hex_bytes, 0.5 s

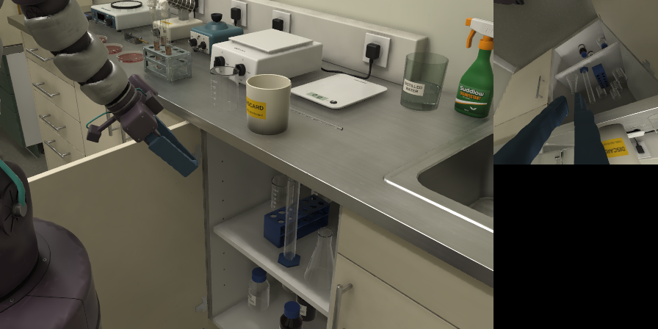R -117 507 931, 56 80 20, -31 -3 95, 16. Camera 1402, 0 48 88, 100 -1 0

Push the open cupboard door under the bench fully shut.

A33BB145C8E6827937DCF
